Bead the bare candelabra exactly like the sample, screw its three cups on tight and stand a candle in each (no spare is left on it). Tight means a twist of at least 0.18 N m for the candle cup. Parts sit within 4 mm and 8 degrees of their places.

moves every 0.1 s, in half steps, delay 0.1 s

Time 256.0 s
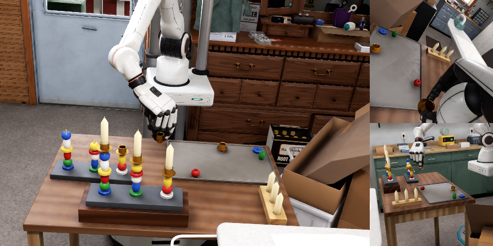C527 R488681580503600499592497461009t522544676i522586678m510564590r486560580l469560572e485568674

R405480465
R405482465
R407482465
R407482465
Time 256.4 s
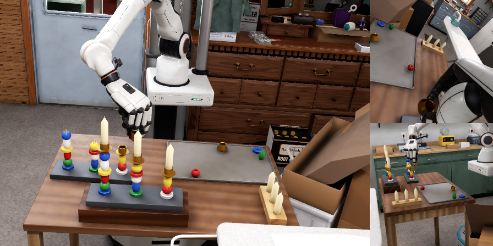C527 R469677573503600499592497461009t522544676i522586678m510564590r486560580l469560572e475576668

R407484465500502502500
R411486468
R428488476
R451492484
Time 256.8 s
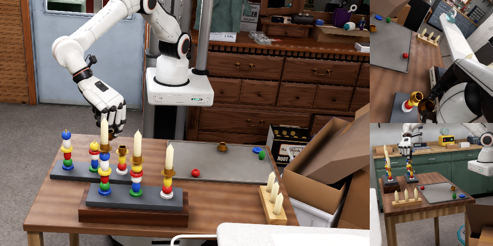C527 R450674566503600499592497461009t522544676i522586678m510564590r486560580l469560572e466587661

R477494491
hold
hold
hold
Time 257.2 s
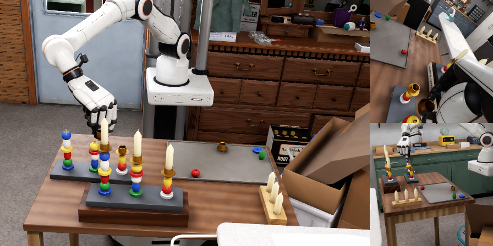C527 R447674564502600499592497461009t522544676i522586678m510564590r486560580l469560572e464589660

hold
hold
R506496503
hold
hold
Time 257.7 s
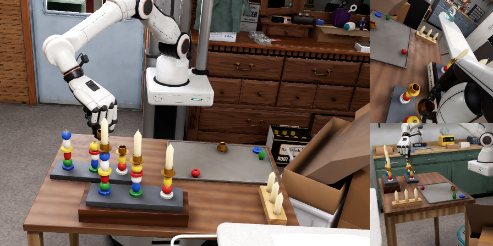C527 R448674564502600499592497461009t522544676i522586678m510564590r486560580l469560572e464589660

hold
R487500509
R474504515
R470504517
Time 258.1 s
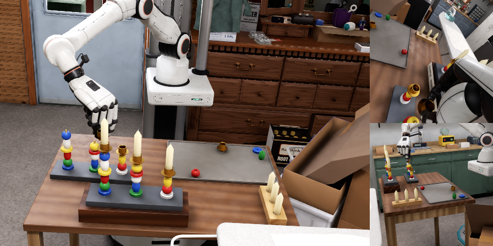C527 R446674565502600499592498461009t522544676i522586678m510564590r486560580l469560572e463589661

R474504513t500510497m500500499r499501499
R485506508
R495508506
R502506502
